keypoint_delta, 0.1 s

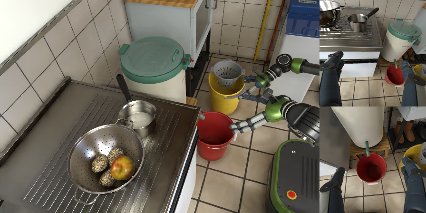R 358 1019 967, -69 69 24, 39 7 92, 126, tips 0 -75 146, 12 74 147, -12 74 147. L 211 677 534, -76 53 38, 45 0 89, 126, tips 0 75 145, 12 -74 147, -12 -74 147. Camera 1627, -7 76 65, 100 9 0

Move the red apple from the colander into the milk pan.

R500500500500501500500501500 L488492498492504484509503507t500488500i500512500m500512500
